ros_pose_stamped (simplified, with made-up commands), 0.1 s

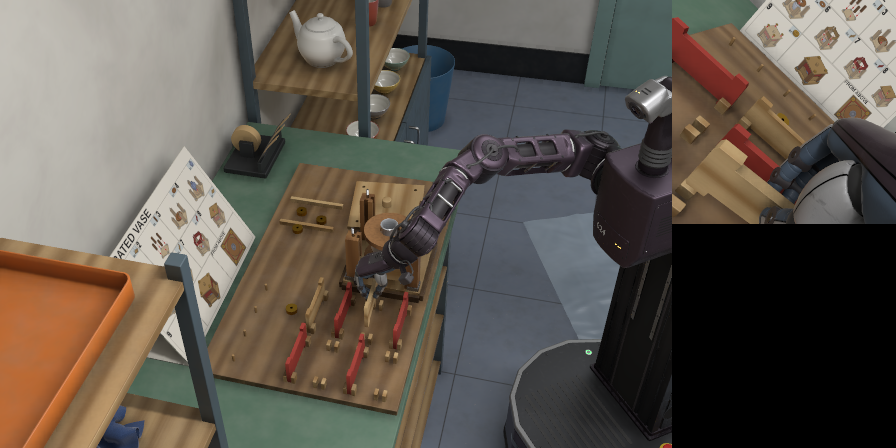R 675 -75 117, 0 0 -100, 79 -61 0, 4, tips 12 30 104, 20 45 105, 5 46 105, -8 34 48, -18 34 44. Base. Camera 1174 1102 1468, -25 -70 -67, -93 37 -4
pose: {position: {x: 0.6750, y: -0.0750, z: 0.1166}, orientation: {x: 0.898, y: 0.439, z: 0.001, w: 0.001}}
gripper: {position: 0.0036}
thumb: {thumb_x: 0.0124, thumb_y: 0.0296, thumb_z: 0.1041}
index: {index_x: 0.0199, index_y: 0.0454, index_z: 0.1053}
middle: {middle_x: 0.0049, middle_y: 0.0462, middle_z: 0.1046}
ring: {ring_x: -0.0079, ring_y: 0.0343, ring_z: 0.0484}
little: {little_x: -0.0179, little_y: 0.0338, little_z: 0.0435}
base: {forward: 0.0000, left: 0.0000, turn_left: 0.000}

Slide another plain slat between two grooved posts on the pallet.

pose: {position: {x: 0.6740, y: -0.0747, z: 0.1369}, orientation: {x: 0.898, y: 0.439, z: 0.000, w: 0.000}}
gripper: {position: 0.0000}
thumb: {thumb_x: 0.0137, thumb_y: 0.0419, thumb_z: 0.0997}
index: {index_x: 0.0189, index_y: 0.0388, index_z: 0.1028}
middle: {middle_x: 0.0046, middle_y: 0.0413, middle_z: 0.1023}
ring: {ring_x: -0.0089, ring_y: 0.0353, ring_z: 0.0474}
little: {little_x: -0.0179, little_y: 0.0347, little_z: 0.0426}
base: {forward: 0.0002, left: 0.0000, turn_left: 0.000}
